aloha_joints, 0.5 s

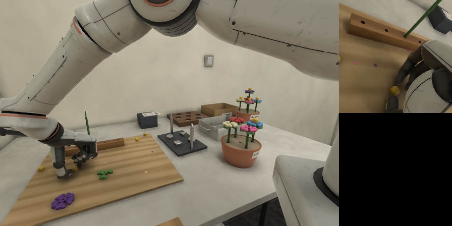R joints -8 63 62 -63 69 89, 800 -21 10, 0 0 -100, 26 -97 0, 13, tips 25 42 155, 25 92 157, 8 62 105, -14 57 93, -30 56 84. Torso joints 582. Base. Camera 290 298 365, 37 -89 -27, -92 -38 -1
[-0.148, 1.105, 1.079, -1.107, 1.212, 1.560, 0.10, 0.025, 0.042, 0.155, 0.025, 0.092, 0.157, 0.008, 0.062, 0.105, -0.014, 0.057, 0.093, -0.030, 0.056, 0.084, 0.582, 0.000, 0.000, 0.000]

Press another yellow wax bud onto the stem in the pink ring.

[-0.148, 1.104, 1.082, -1.107, 1.210, 1.563, 0.02, 0.024, 0.049, 0.155, 0.026, 0.082, 0.156, 0.008, 0.062, 0.105, -0.014, 0.057, 0.093, -0.029, 0.056, 0.085, 0.582, 0.000, 0.000, 0.000]
